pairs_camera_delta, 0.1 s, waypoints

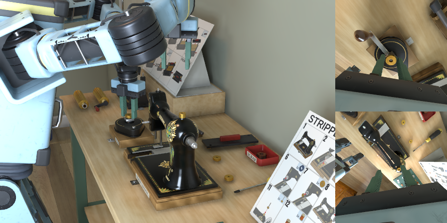R 21 -125 1309, 0 94 35, 99 4 -11, 50. L -132 7 1714, 0 93 36, 85 19 -49, 33. Base. Camera 696, 0 -94 -35

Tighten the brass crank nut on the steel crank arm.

R: position x=+0 y=+0 z=+1 rotation rx=-0.1 ry=+0.3 rz=+0.0 | L: position x=+0 y=+1 z=+1 rotation rx=+0.0 ry=+0.2 rz=+0.1 grip=-33 | base forward=+0 left=+0 turn_left=+0.0
